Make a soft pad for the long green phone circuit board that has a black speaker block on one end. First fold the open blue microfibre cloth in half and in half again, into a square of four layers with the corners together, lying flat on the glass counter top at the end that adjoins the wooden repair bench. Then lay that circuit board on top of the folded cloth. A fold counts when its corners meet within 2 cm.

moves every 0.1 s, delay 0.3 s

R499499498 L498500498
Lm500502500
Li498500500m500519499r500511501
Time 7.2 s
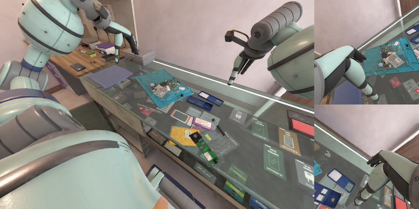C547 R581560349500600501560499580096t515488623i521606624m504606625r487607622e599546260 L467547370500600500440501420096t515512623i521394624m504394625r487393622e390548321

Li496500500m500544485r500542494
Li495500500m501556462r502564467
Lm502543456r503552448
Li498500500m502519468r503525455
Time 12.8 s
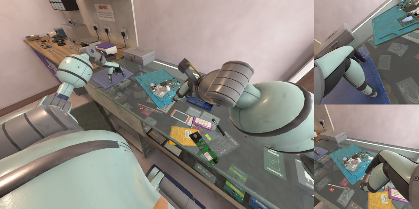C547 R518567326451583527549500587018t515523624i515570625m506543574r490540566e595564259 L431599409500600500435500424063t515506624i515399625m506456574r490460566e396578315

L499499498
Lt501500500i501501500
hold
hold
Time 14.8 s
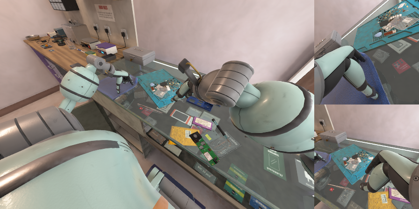C547 R518567326451583527549500587018t515523624i515570625m506543574r490540566e595564259 L453600381499600500438500421067t515509623i515398625m506456574r490460566e395590302

L525501476499498499500t501496501i501498500
L525501477
L522500478500499500500i501500500
L518500481
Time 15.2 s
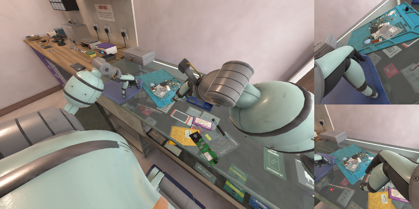C547 R518567326451583527549500587018t515523624i515570625m506543574r490540566e595564259 L464600371500600500440500420065t516506624i515396624m506456574r490460566e397593301

L513501486i501502501
L506501493
hold
hold
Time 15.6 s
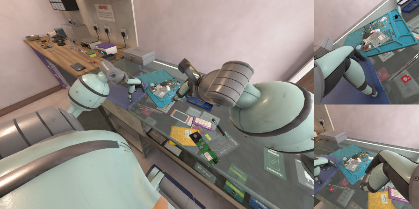C547 R518567326451583527549500587018t515523624i515570625m506543574r490540566e595564259 L472600363500600500442500419063t516505624i514397625m506456574r490460566e398594302

hold
R492503504501500501500 L499490499i502500500
R482506510501500502500 L498480500t500496502i502501501
R473509515501500503500 L490473505500500500500t499494500i500504500
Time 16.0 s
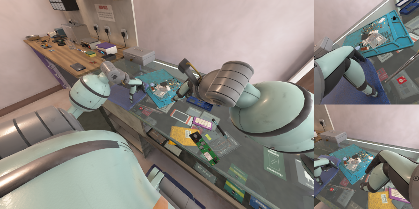C547 R518567326451583527549500587018t515523624i515570625m506543574r490540566e595564259 L472600363500600500442500419063t516505624i514398625m506456574r490460566e398594302

R466511519502500503500e478507512 L480473509t499491500i499508500
R462513521503500503500e482494513 L469480514i499510500
R461513522503500504500e485480515 L460489519t500493499
R461513523503500504500e484473516 L456494521500499500500t500492499i500506499
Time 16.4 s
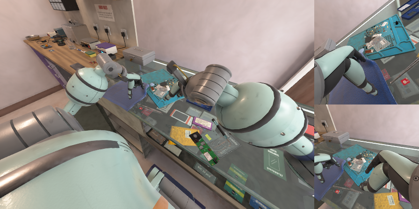C547 R507570333447580529548500588018t515523624i515570625m506543574r490540566e587566264 L468590365500600500442500419053t515498625i515404627m506456574r490460566e397589307

R461514523502500505500e480474516 L456496521t500490500i500507500
R462513523503500505500e476477515 L456495521t500490500i500509500
R463513522503500504500e473490512 L457495520500500500500t500490500i500510500
R464512521502500504500e470504509 L459494519t500491500i500511500
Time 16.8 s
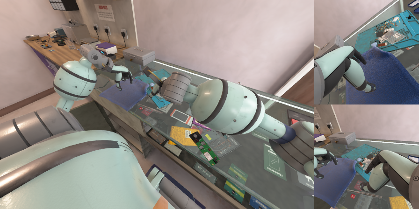C547 R490577344443576531548500588018t515523624i515570625m506543574r490540566e578556271 L451586374500600500442500418039t515489624i515413625m506456574r490460566e395589304

R466511519502500504500e469511507 L462495517t500497500
R474509514502501503500 L471496513t501489498i502514498m500500499r500500499
R483506509 L481497509t500502500i500502500m500500501r499500500
R492502504501500501500 L490498504t500499500i500502500m500500501
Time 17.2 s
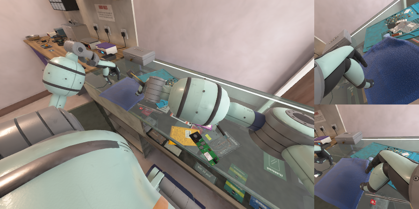C547 R474582353438571533548500588018t515523624i515570625m506543574r490540566e564554276 L433584383500600499442500418023t515479625i515425626m506456574r490460566e393586304

L497499500500499500500t500492498i500509498m500500499r500500499
Lt499500500i499500500m500499500r501500500
Lm500500501
R499500500t500498500i500502500 L500501499t500506501i499493501m500500501r500500501
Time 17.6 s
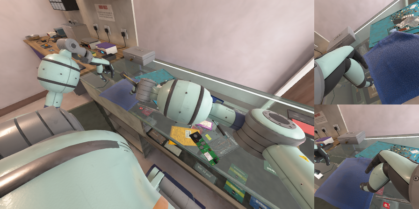C547 R470584356437570535548500588018t515523624i515570625m506543574r490540566e559556277 L428584385500600499443500418016t515475624i516432625m506457574r490460566e392585305

R502506504t500497500i500503500 L503506502t500505501i500495501
R505513509500499500500i500503500 L506512506501499500500
R508520514 L509518510i500498500
R509522515500499500500e500509498 L510522510501499500500
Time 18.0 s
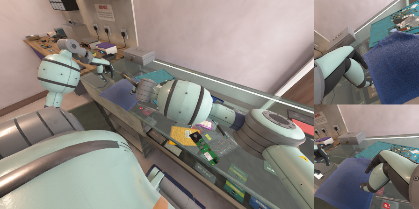C547 R470585357437570535548500588020t515522624i515571625m506543574r490540566e559557277 L429585386500600499443499418020t515477624i515429625m506456575r490460566e393585305

R506521510e501508497 L507521507
R503517504500499500500 L503517503500499500500
R501515500 L501515500
R500513499e498515496 L500513499
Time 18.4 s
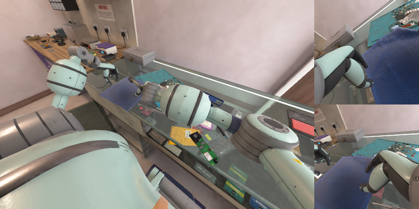C547 R474594363436570533547500588023t515521624i515573625m506543574r490540566e559560276 L432594390500600500444500417023t515480625i515427625m506456574r490460566e394588304

R499508499 L500507498
L499502498
hold
hold
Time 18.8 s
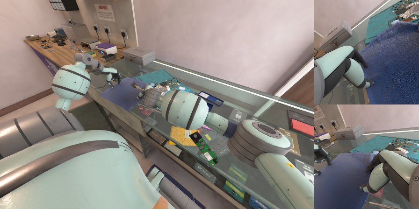C547 R474599364436569533546500589023t515520624i515573625m506543574r490540566e558565275 L433599391500600500445500417023t515480625i515427625m506456574r490460566e395590302

hold
R500501498 L500501500
R500502499 L500502500500499499500t501501499
R500502499
L499502499
Rt498500500i499501500 L499503499i499499500
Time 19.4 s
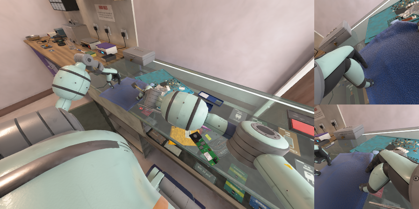C547 R474599364436569533546500589023t516520624i515573625m506543574r490540566e558565275 L433600391500600500445500417023t515480625i515427625m506456574r490460566e395590302

Rt498502500i499500500 Lt500499500i499501500
R500503499t499504500i500496500 L499503499t500496501i500504500
Rt499506499
Rt500512498i501489498m500500497r500500497
R499502499t500518496i501484496 L499504499t500496499i500504499
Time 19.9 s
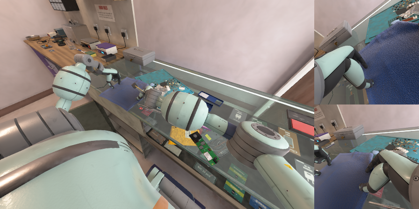C547 R474599364436569533546500589021t516521624i515572625m506543574r490540566e558566275 L433600391500600501445501416022t515480624i515428625m506456574r490460566e395590302

R499502499i501485496m500500497r500500497 Lt501490498i501510498m500500498r500500498
R499502499t500510497m500500497r500500497 Lt501484496i502516496m500500497r500500497
R499502499t499502500i500498500m500500497 Lt501485496i502514496m500500497
Rt499498501i500501501m500500497r500500497 Lt501491498i501508498m500500497r500500497
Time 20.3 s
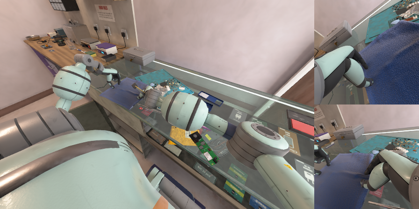C547 R474600364436569533546500589000t517537621i517558622m506543571r490540563e558566275 L433600391500600500446500416015t515475624i515433624m506457574r490460566e395590302

R499502499t498497502i499503502m500500497r500500497 Lt500499501i500500501m500500497r500500497
Rt498496502m500500497r500501498 L500502500t500502502i499498502m500500497
Ri499504502m500501499 L500503500t500503502i499497502m500500497r500500497
Rm500500501r500501501 L499504499m500500497r500499498
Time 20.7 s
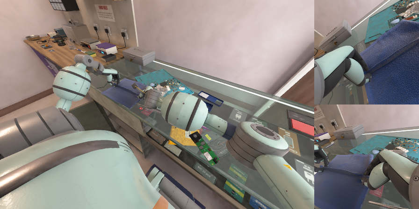C547 R474600364436569533546500589000t517537622i517557623m506544567r490540560e558566275 L433600391500600500446500416000t516464622i517444622m506456570r490460562e395590302

Rt498497501m500500503r500500502
Ri499503501m500500502r500500503 Lt500503501m500499500r500499500
Rt498497501i499503501m500500502r500499503 L499504499i499497501m500500502r500500502
Rt498498501m500500506r500499506 Lt500503502i499496502m500500508r500501507
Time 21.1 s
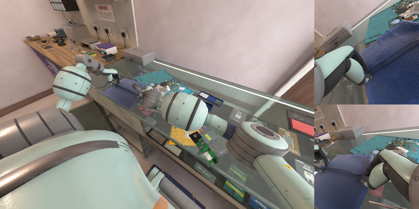C547 R474600364436569533546500589001t517535623i516559624m507544568r490541560e558566275 L433600391500600501446501416000t515464623i516443624m507456566r490459559e395590302

Lt500502501i499496501
Rt499505499i500497499m500500503r500500502 Lt500495499i500504499m500500503r500500503
Rt499511496i501491497m500500497r500500497 Lt501488496i502511496m500500497r500500497
Rt500515495i502487496r500500497 L499504500t501486495i502513495m500500497r500500497
R500502499t499512496r500500497 Lm500500497r500500497
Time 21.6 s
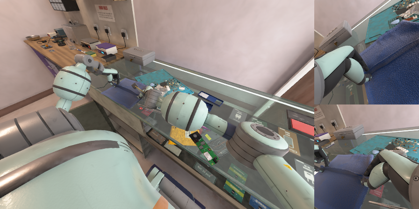C547 R474600364436569533546500589001t517535624i516559624m507543573r490540566e558566275 L433600391500600501446501416000t515464623i516442624m507456573r490460565e395590302

Rm500500497r500500497 L499503499i502511496m500500497r500500497
Rt499512496i501489496m500500497
R499503500m500500497r500500497 L499504499m500500497r500500497
Ri502488496m500500497r500501497 Lm500500497r500499497
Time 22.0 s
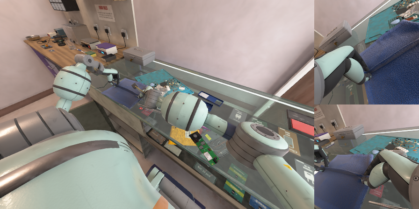C547 R474600364436569533546500589000t518539623i517556624m507543570r490540562e558566275 L433600391500600500446501416000t516462623i516444623m507456570r490460562e395590302

Rm500500497 Lm500500497
Rt499513495m500500497r500501498 Lm500500497r500499498
R499503499t499514495m500501498r500501498 Lr500499498
R499501499i501488495m500501498 L499502499m500499498
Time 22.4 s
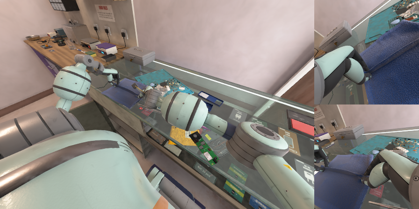C547 R474600364436569533546500589000t517539623i517556624m507544566r490541559e558566275 L433600391500600501446501416000t516462623i516444624m507456566r490459558e395590302

R499493500r500501499 L499494499500501500500r500499499
R500484501r500501499 L499485501r500499500
R502475504 L502475504
R506469507500501500500 L506469507499500500500t501487496
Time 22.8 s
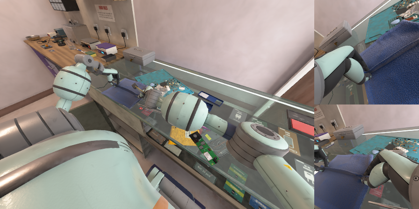C547 R474600364436569533546500589000t517539623i516556624m507545563r490542556e558565275 L433600391500600500445500416000t516462623i516444624m507456563r490458556e395590303

R510465512e503477505 L510465512
R513462517e503470506 L513463517500500500500
R514461519e503464505 L514462518i502512495
R513463517e500468504 L513464516t501487495
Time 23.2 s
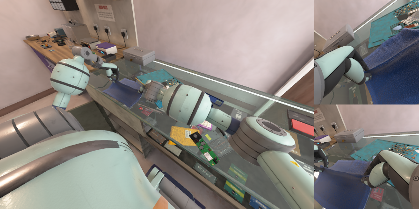C547 R476589367437570533547500588000t517539623i516556624m507545563r490543556e559558277 L435589394500600499445500417000t516462623i516444624m507455563r490457556e394582310

R510471512e499475502 L509471511
R507480507e500479501 L506480506
R503490503 L503491501
R501496500 L500498499
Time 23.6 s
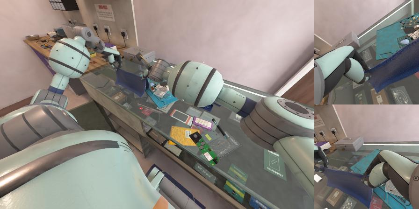C547 R482573375437570533547501588000t517539623i516556624m507545563r490543556e560543278 L441573402500600499445499417000t516462623i516444624m507455563r490457556e394567320

hold
L499500497
hold
hold
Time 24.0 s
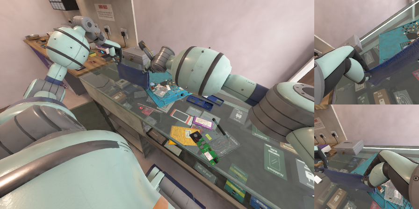C547 R484568376437570533547500588000t517539623i516556624m507545563r490543556e560539278 L442569404500600500445500416000t516462623i516444624m507455563r490457556e394563321

hold
hold
hold
hold
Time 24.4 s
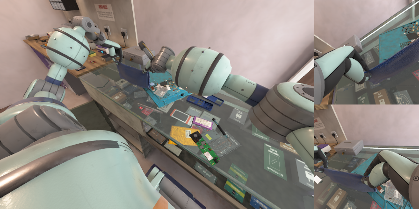C547 R484568376437570533547500588000t517539623i516556624m507545563r490543556e560539278 L442569404500600500445500416000t516462623i516444624m507455563r490457556e394564321

hold
hold
hold
hold
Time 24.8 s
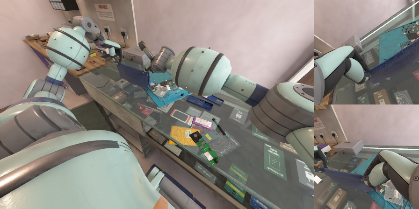C547 R484569376437570533547500588000t517539623i516556624m507545563r490543556e560539278 L442569404500600500445500416000t516462623i516444624m507455563r490457556e394564321

hold
hold
R494506489 L494505489
R488512479 L488511479
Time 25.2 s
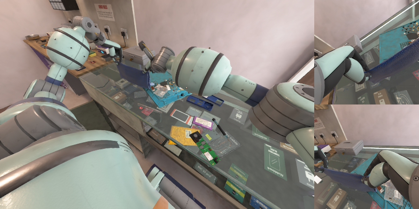C547 R484569376437570533547500588000t517539623i516556624m507545563r490543556e560539278 L442569404500600500445500416000t516462623i516444624m507455563r490457556e394564321

R482517471500499500500 L484517471
R480521468 L481520468
R481525470e502518498 L481524470
R483527474e499523498 L484526474
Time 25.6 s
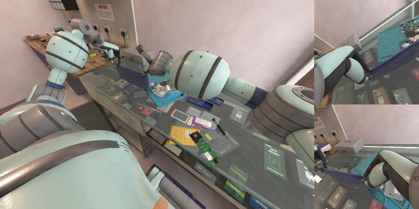C547 R480572371437570533547500588000t517539623i516556624m507545563r490543556e562542278 L439572398500600500445500416000t516462623i516444624m507455563r490457556e394573316

R485527476e499532496 L486526477
R487527478e498531496 L487526479
R488521481e498527495 L488521481
R488520482500499499500e496529494 L489519483
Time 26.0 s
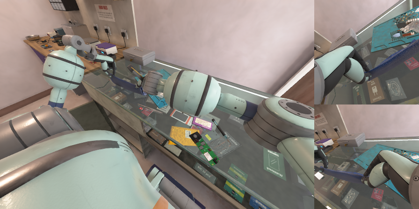C547 R473584359436570533546500589000t517539623i516556624m507545563r490543556e561553277 L431584386500600500445501416000t516462623i516444624m507455563r490457556e395588304

R490517485e496531492 L491516485
R492514488e496528492 L493514487
R495508492e500517494 L495508492
hold
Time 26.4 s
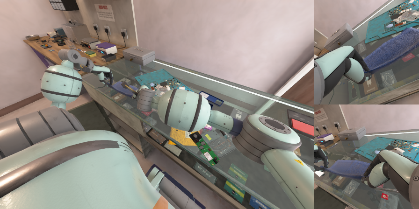C547 R468594351437570533546500589000t517539623i516556624m507545563r490543556e559565275 L427594379500600500445500416000t516462623i516444624m507455563r490457556e395595295

R500500499
hold
hold
hold
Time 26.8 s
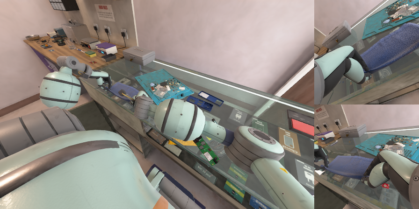C547 R466597349436570533546500589000t517539623i516556624m507545563r490543556e558569273 L425597376500600500445500417000t516462623i516444624m507455563r490457556e395597293

L499499500
R500498500
hold
R499499499
hold
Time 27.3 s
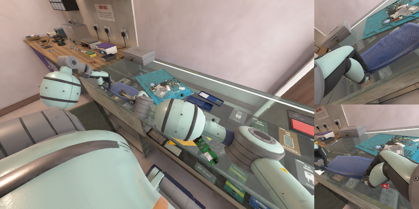C547 R467596349436570533546500589000t517539623i516556624m507545563r490543556e558569273 L425597377500600500445500417000t516462623i516444624m507455563r490457556e395596293

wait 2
R498500498t500512496i502489496m500500501r500500501 L499499498t501489496i502511496m500500501
R497499497501501500500t499505498i501495498m500498503r500499504 L499499497501500500500t500496499i500505499m500502503r500501504
R497499497t498494501i499505501m499500506r500497507 L498499496t500507501i499494501m500503507r500500507
R498498496m499499507r500499506 L497498496t499506501i499495501m499501510r500502509
R498498496t498490501i499509501r500499506 L497498496t500510501i499490501
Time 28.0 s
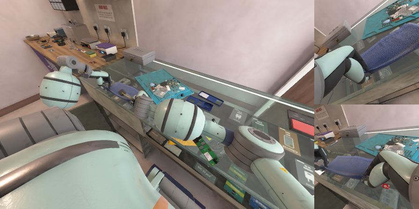C547 R466596349437570534546500589000t517539623i516556624m507544564r490543557e558569273 L425596376500600500445500417000t516462623i516444624m507456564r490457557e395597292

R498496496t499496501i499503501m500500502r500500504 L498496496t500504501i500496501
R502487494t500495500i500504500m500500502 L499487497t500505500i499496500
R507475492t500494500i500506500m500500502 L499477498500501500500t500501500i500499500
R515465490499500499500t500491500i500509500e521478503 L501471499501504501500t500504500i500496500
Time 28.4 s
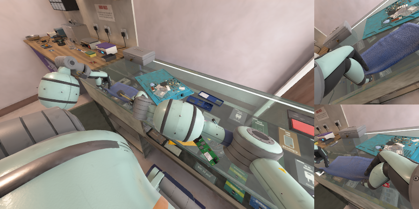C547 R465596348437570534547499588008t515530624i515563625m506543571r490541565e557569273 L424596375500600501445501416009t515471624i515435625m506457574r490459565e395597292

R523461487498500498500m500500502e529463504 L502470500502507501500t500507500i500493500
R534467485497501495500m500500502e537454501 L504481500504511502500t500510500i500490500
R543477485495503492500e539455496 L506493500505515502500t500511500i499489500
R548482485494503491500e540463490 L507498499505517502500t500510500i499490500
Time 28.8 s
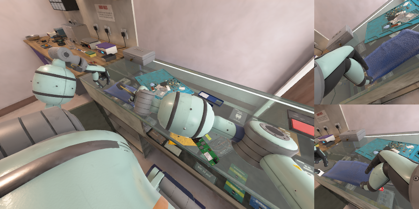C547 R472582344438571533547500588019t515523625i515571626m506543573r490541566e565560275 L425585375499600502440501420015t515474625i516432625m506457574r490459566e393591297

R549483485494503491500e539460487 L506498500505517503500
R549484485494503491500e537462483 L506499500506517503500i500497500
R549484485493503491500 L506499499506517502500
R548483484493502490500 L506498499505516502500
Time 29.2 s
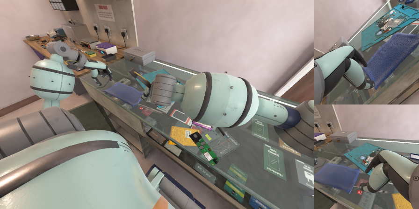C547 R492574337448580530551500586021t515521625i515572626m506543574r490541566e580541272 L427583376496599510423504436033t515486625i515420625m506457574r490459566e393590299

R548484485494502490500 L506498500505516503500
R548484485494503491500e529484477 L506499500506517503500
R548485485493503491500e527483476 L506499500506517502500
R548484485494503490500e525484475 L505498500505516502500
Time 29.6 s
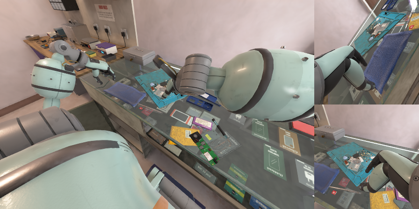C547 R514567331461589525554500584021t515521625i515572626m506543574r490541566e594529264 L430582377496598519409504458035t515487625i515419625m506457574r490459566e393589300

R548484485494503490500e524487474 L505498499505516503500
R547484485494503491500e522491475 L505499499505516503500
R547485483494503491500e522491473 L505499499505515502500
R544489476495502493500e524495469 L503499500504511502500
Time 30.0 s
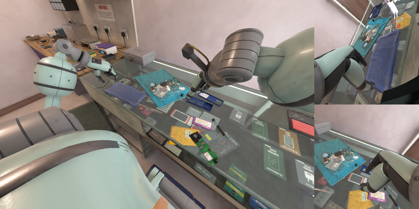C547 R536561325475595518558500581021t515521625i515572626m506543574r490541566e604521253 L433582377497596529402503482035t515487625i515419625m506457574r490459566e392587302

R540492472497501495500e525501466 L502499499502508501500
R523496480e516504478 L501498498501504500500
R507499492499500499500
L499500500
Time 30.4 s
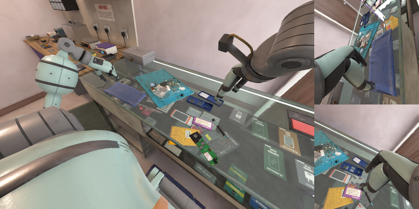C547 R557557315485598512561499579021t515521625i515572626m506543574r490541566e614517239 L435582378500594534400500500035t515487625i515419625m506457574r490459566e392586303

L499501500500500500500
hold
hold
hold
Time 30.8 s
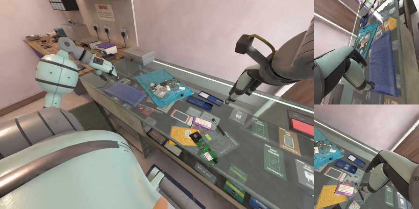C547 R559556313486598511561499579021t515521625i515572626m506543574r490541566e615516237 L435582378501594534400500501035t515487625i515419625m506457574r490459566e392585303

L499499498
L499499498
hold
hold
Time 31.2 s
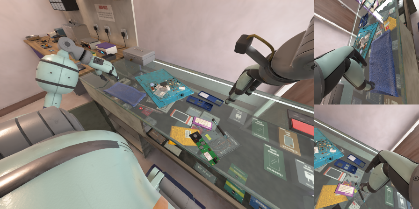C547 R559556313486598511561499579021t515521625i515572626m506543574r490541566e615516237 L435582378500594535400500501035t515487625i515419625m506457574r490459566e392586303

L501502498503502500500t500502500i500498500
L502505498507503499500
L502508497511505499500t500502500
L503510497514506499500
L503510497515507499500
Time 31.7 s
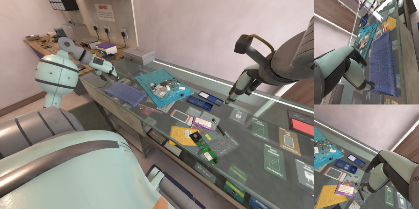C547 R559556313486598511561499579021t515521625i515572626m506543574r490541566e615516237 L436582377501593537400500503036t515488625i515418625m506457574r490459566e393588302

L503510497514506499500
L502508498510505499500
L501505499507503499500
L501502499504502499500
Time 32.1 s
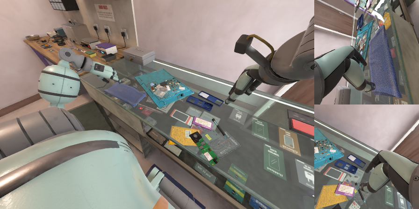C547 R559556313486598511561499579021t515521625i515572626m506543574r490541566e615516237 L437586377506583555401500512037t515489625i515417625m506457574r490459566e396596294

hold
hold
hold
hold
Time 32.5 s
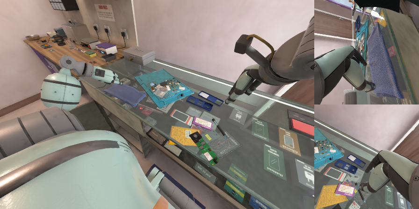C547 R559556313486598511561499579021t515521625i515572626m506543574r490541566e615516237 L438588378510578562401500516037t515489625i515417625m506457574r490459566e397599292

hold
L498500500
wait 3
L505501496499503500500t500501500i500499500
L510502493497507501500
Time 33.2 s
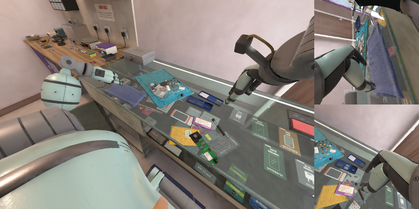C547 R559556313486598511561499579021t515521625i515572626m506543574r490541566e615516237 L438588378510578562401500516037t515489625i515417625m506457574r490459566e397599292

L515503491496510502500
L518504490495512501500t500501500
L519505489494512501500
L518506489494512501500
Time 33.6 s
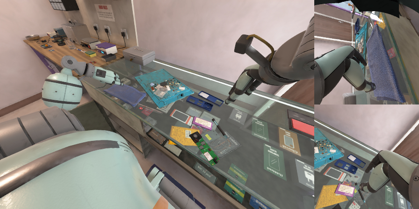C547 R559556313486598511561499579021t515521625i515572626m506543574r490541566e615516237 L441589376513580559403499522038t515490625i515416625m506457574r490459566e397598294

L514508492496509501500
L509512494498506501500
L504514496499503500500
L501513498
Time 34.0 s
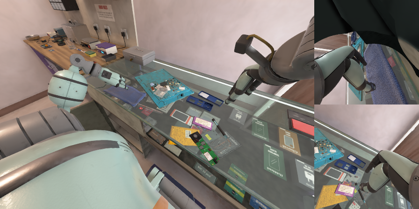C547 R559556313486598511561499579021t515521625i515572626m506543574r490541566e615516237 L450592372521584549408500539039t515491625i515416625m506457574r490459566e397595297

L499508499
hold
hold
hold
